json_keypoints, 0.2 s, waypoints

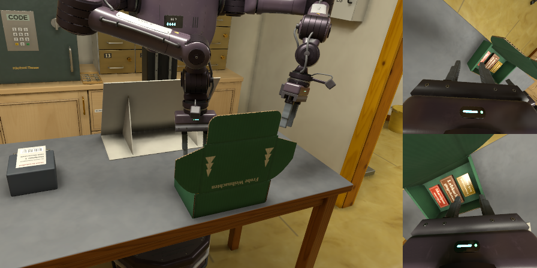R 485 -75 147, 14 2 -99, -31 -95 -6, 44. L 494 221 214, 13 -22 -97, 49 -83 26, 44. Base. Camera 1182 -409 593, -80 40 -44, 41 91 8
{"right": {"points": [467.3, -77.4, 265.7, 494.6, -45.2, 148.9, 474.6, -105.7, 145.0]}, "left": {"points": [478.6, 247.1, 329.8, 509.7, 193.9, 222.0, 478.3, 247.3, 205.6]}, "base": [0.0, 0.0, 0.000]}

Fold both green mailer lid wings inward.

{"right": {"points": [467.6, -98.3, 289.7, 496.3, -65.8, 173.3, 459.6, -117.8, 167.3]}, "left": {"points": [465.9, 240.2, 339.3, 492.9, 180.9, 233.6, 479.9, 241.1, 215.9]}, "base": [0.0, 0.1, 0.000]}
